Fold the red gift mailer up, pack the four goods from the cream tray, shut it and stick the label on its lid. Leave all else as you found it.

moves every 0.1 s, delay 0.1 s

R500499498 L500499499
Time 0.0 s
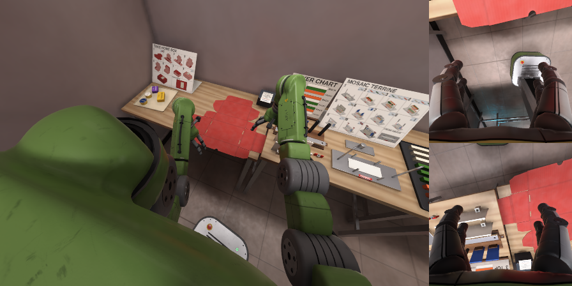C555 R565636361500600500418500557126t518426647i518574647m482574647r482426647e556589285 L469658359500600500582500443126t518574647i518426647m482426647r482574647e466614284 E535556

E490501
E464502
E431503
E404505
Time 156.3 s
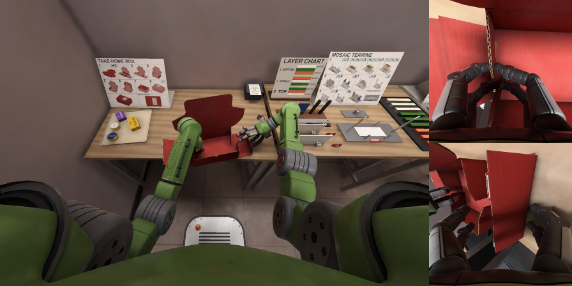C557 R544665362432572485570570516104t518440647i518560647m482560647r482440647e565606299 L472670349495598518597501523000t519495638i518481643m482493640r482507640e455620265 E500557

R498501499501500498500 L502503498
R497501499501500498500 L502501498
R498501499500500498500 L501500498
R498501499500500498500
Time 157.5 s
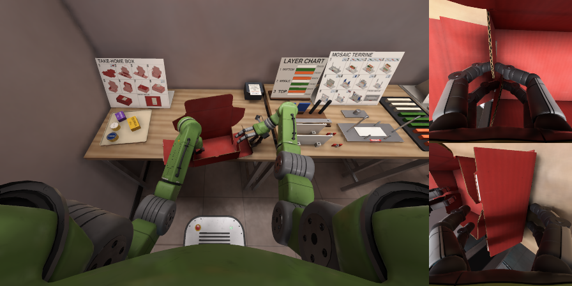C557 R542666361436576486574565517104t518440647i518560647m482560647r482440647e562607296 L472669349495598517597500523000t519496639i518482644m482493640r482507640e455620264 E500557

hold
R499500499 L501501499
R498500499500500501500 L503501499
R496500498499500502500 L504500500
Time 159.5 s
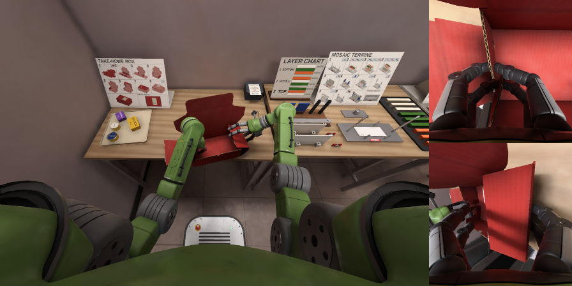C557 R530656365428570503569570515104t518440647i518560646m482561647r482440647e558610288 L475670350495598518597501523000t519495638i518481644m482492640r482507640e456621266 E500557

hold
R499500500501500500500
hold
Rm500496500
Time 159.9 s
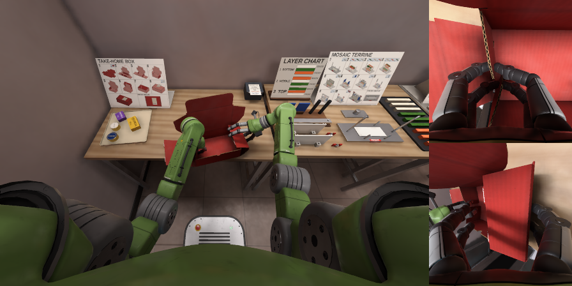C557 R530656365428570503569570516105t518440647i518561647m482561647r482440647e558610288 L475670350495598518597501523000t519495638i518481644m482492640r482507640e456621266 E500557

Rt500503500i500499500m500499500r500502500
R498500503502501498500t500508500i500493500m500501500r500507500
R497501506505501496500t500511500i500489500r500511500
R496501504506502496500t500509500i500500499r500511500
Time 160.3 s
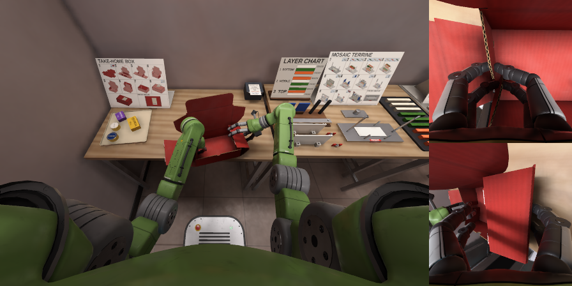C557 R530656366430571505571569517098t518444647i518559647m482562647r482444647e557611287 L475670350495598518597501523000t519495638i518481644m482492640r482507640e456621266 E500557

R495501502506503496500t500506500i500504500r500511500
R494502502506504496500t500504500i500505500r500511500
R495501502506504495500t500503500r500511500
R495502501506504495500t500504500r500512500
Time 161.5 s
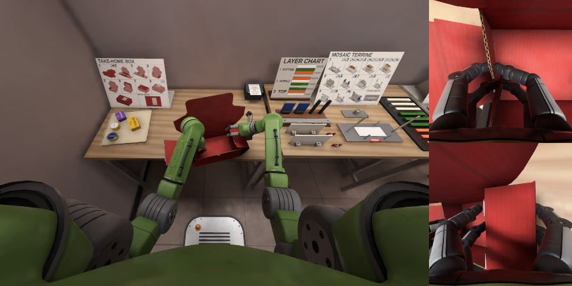C557 R525659370448577536585547522085t518461647i518562646m482563646r482469647e551620272 L475670350495598518597501523000t519495638i518481644m482492640r482507640e456621266 E500557

R496503502507503496500t500504500
R497503502507503496500t500504500
R498503503508502495500t500504499
R499504503511502492500i500494501m500494501r500506499
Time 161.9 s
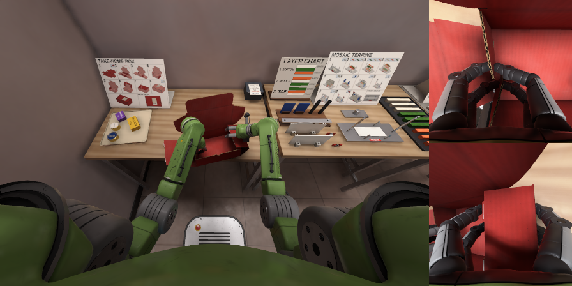C557 R524661371455577546589539522080t518466647i518562647m482563646r482469647e550622267 L475670350495598518597500523000t519495638i518481644m482492640r482507640e456621266 E500557

R501504503513502489500t500510497i500480502m500480502r500518495
R502504503514502488500t500519495i500464500m500464501r500531489
R502504503515503487500t500524492i500456496m500456496r500535484
R502504504516503487500t500520493i500461495m500470497r500524489
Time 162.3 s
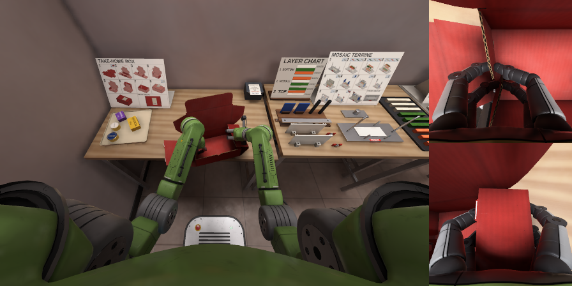C557 R526663374469573561595519525058t518476644i518550648m482543648r482490641e548626260 L475670350495598518597501523000t519494637i518481644m482492640r482507640e456621266 E500557

R501506504516502489500t500515495m500479498r500506499
R500511504514501494500t500508498i500475497m500490501r500497504
R500516504513500499500t501505500i500482498m500498502r500494505
R499515504t501503500i500489499m500503502r500496503
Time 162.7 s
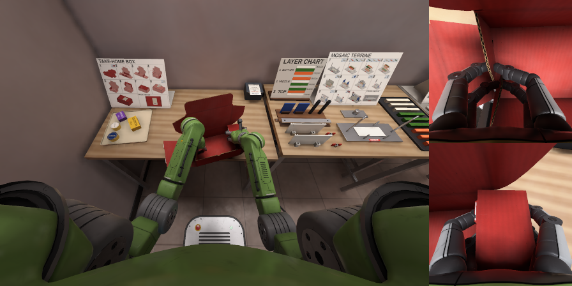C557 R527664376482567572597499525051t518478644i518544649m482539647r482491641e548629255 L475670350495598518597500523000t519494637i518480645m482492641r482507640e456621267 E500557

R497512502508500504500t501503500i500491499m500495502r500502499
Rt500506498i500486499m500487501r500508496
Rt500511496i500477497m500477499r500514493
Rt500515494i500468495m500471497r500517491
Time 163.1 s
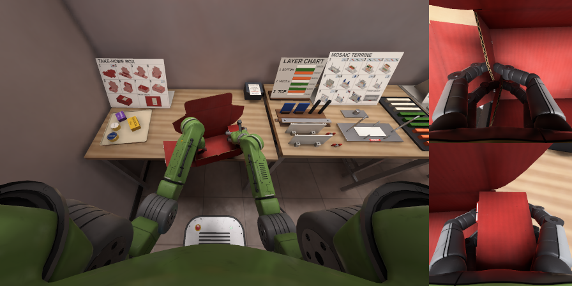C557 R528665376483566573597498524055t518476645i518547649m482547647r482487642e548630254 L475670350495598518597501523000t519494637i518480645m482492641r482506640e456621266 E500557

Rt500493501i500497500m500496501r500498499
Rt500477502i500499500m499507501r500492500
Rt500481503m499509501r500486504
Rt500478500m500503500r500486504
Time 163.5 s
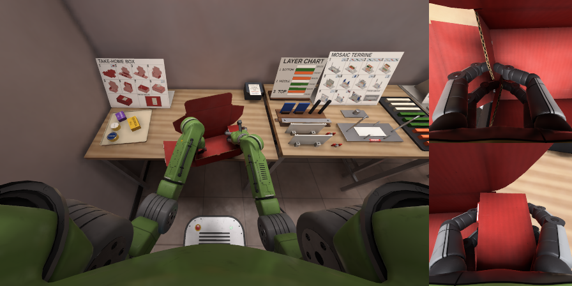C557 R527666376482565574597498524071t518465646i518552649m482548646r482483642e548630254 L475670350495598518597501523000t519494637i518480645m482492640r482506640e456621266 E500557

Rt500490501i499494500m500496500r500485503
Rt500494502i499494501m501495501r500485502
R498506498503500502500i499494501m501497501r500485502
Rt500498503i498494501m501498501r500485501
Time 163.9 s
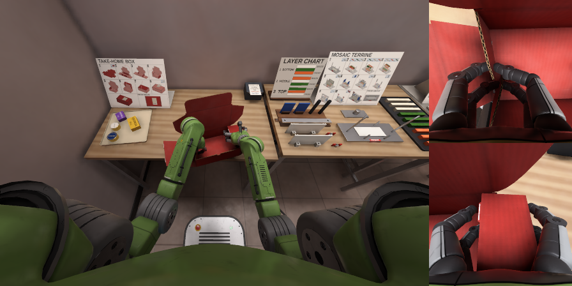C557 R527665376481562576597499525087t517451647i518554649m482550646r482465646e548630252 L475670350495598518597500523000t519494637i518480645m482492640r482506640e456621266 E500557

R498507498t500496502i498495501m501498501r500485500
Rt500494501i498495500m501498500r500484499
hold
hold
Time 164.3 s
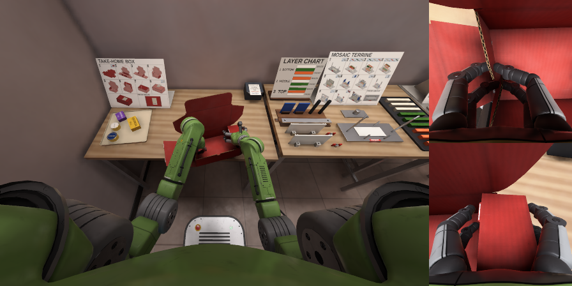C557 R527665376481561577597499525092t517446650i518555649m482552646r482447647e548631252 L475670350495598518597500523000t519494637i518480645m482492640r482506640e456621266 E500557

hold
R502500498493499507500
R506493499484498512500
R507488500482497514500t500493500i500495501r500488498
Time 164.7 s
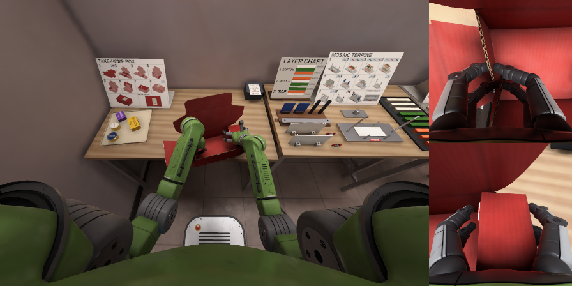C557 R528665376476566571596507526093t517445649i518554648m482551646r482443646e548630253 L475670350495598518597500523000t519494637i518480645m482492640r482506640e456621266 E500557

R507486500482496514500i500498500r500485496e505488532
R508487499481495514500t500493500r500489498e507487535
R508489500481494514500t500493499r500493499
R508491500482494514500t500493499
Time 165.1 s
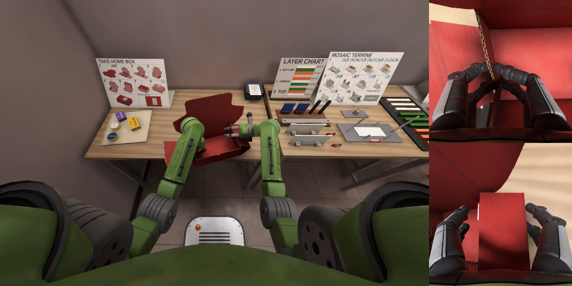C557 R530661375457576549590534526099t517437649i518552648m482549646r482430644e550625266 L475671350495598518597500523000t519494638i518480645m482492640r482506640e456621266 E500557

R508491498482493514500t500493498r500496500
R508492496482492514500t500494498m500501500r500497500
R507493495483492513500t500496499
R505494493484491513500t500498500r500499500
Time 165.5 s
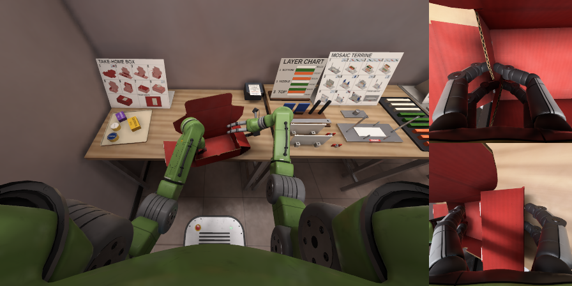C557 R533658373437574523578559523107t517429647i518551648m482551646r482425644e556617281 L475671350495598518597500523000t519494638i518480645m482492640r482506640e456621266 E500557

R502495492486492512500
R493499493493497505500t500501500
R484503495502501496500m500500501
R480506497508505491500t500501500m500500501
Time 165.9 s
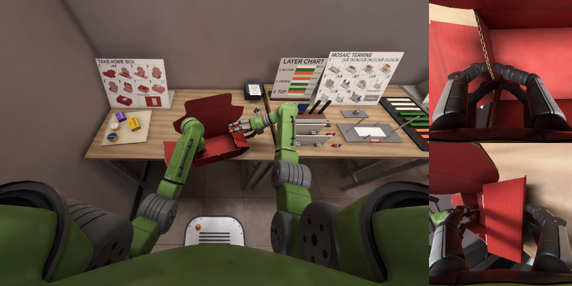C557 R532657369428569508569570519108t517428647i518552648m482552646r482425644e559610290 L475671349495598517597501523000t519494637i518480645m482492640r482506640e455621265 E500557

R482506500511507489500t500501500m500499500
R489504501508505493500m500499500
Ri500501500m500499500
R499500501501500500500 L500506499
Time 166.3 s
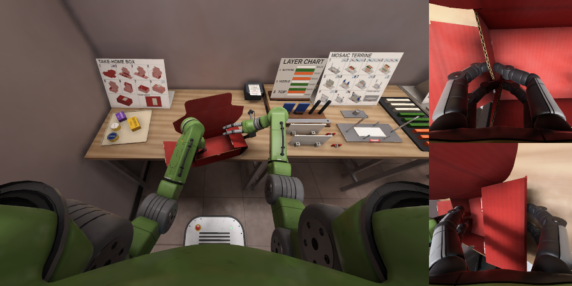C557 R527659370437575521578559522107t517429647i518552648m482554646r482425644e554616281 L475671350495598518597500523000t519494638i518480645m482493640r482506640e456621266 E500557

Ri500499500m500500501
Ri500499500
hold
Ri500493499m500489500
Ri500484501m500484501
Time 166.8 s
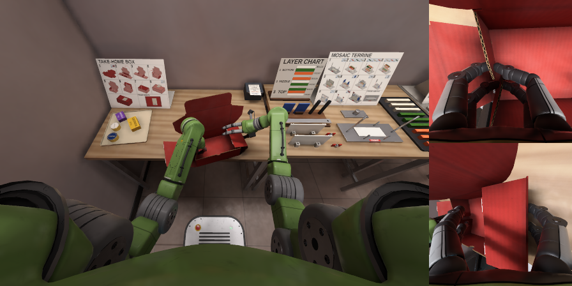C557 R527659370437575521578559522108t517429647i518553648m482556647r482425644e554616281 L475671350495598518597500523000t519494638i518480645m482492640r482506640e456621266 E500557

hold
Ri500489501
Ri500493499
Ri500494499
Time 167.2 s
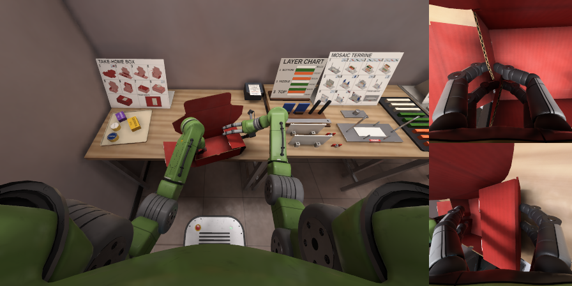C557 R527659370437575521578559522095t517429647i518540649m482545648r482425644e554616281 L475671350495598518597501523000t519494638i518480645m482492640r482506640e456621266 E500557

Ri500494499
Rt500499500
hold
Rt500499500
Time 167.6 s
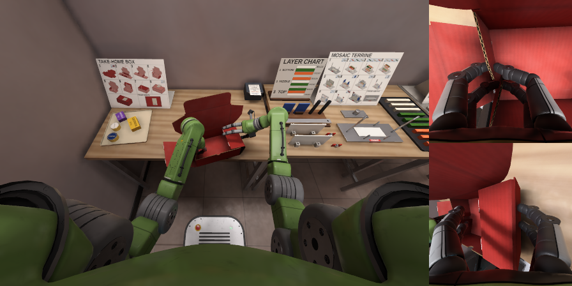C557 R527659370437575521578559522092t517429647i518537648m482543648r482425644e554616281 L475671350495598518597500523000t519494637i518480645m482492640r482506640e456621266 E500557

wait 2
Rt501505500r500510503
Rt501511502r500516505
Rt501527506r500516505
Rt500526504r500516503
